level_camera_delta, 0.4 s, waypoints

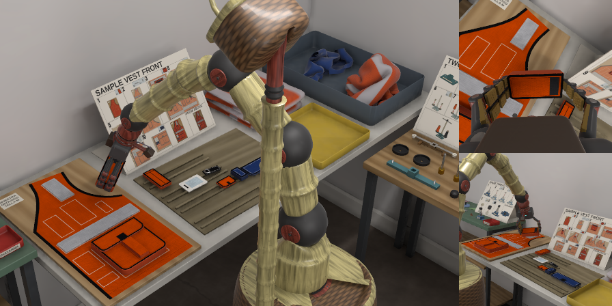R -358 1342 1778, -36 89 26, 22 -19 96, 114. Base. Camera 1450, 0 58 81, 100 -1 0

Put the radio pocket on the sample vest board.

R454514463506444475490 B500500500
